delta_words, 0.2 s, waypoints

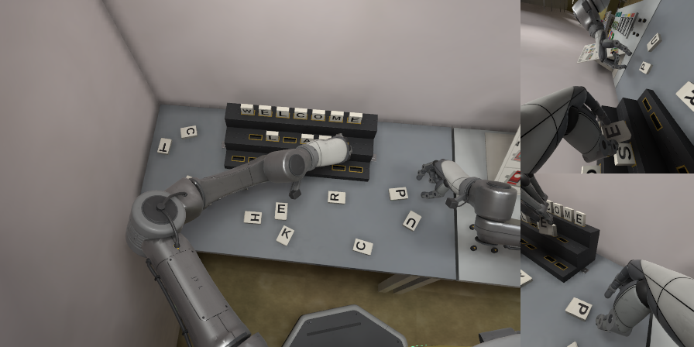R 383 1170 393, -36 93 -3, -9 0 100, 20, tips 14 26 134, 16 76 135, 7 47 80, -11 44 71. L 137 1098 484, 11 79 60, -98 17 -4, 16, tips 15 -28 134, 17 -72 135, 7 -49 68, -11 -47 60. Base. Camera 2088, -5 94 35, 100 6 0

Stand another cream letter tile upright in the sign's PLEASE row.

R down 1 near 1 cw 1t500500500i500499500m500500500r500500500 L right 26 down 6 away 17 tipaway 14 cw 5 tipleft 6 close 15t501482495i503518495m500500500r500500500 B500500500
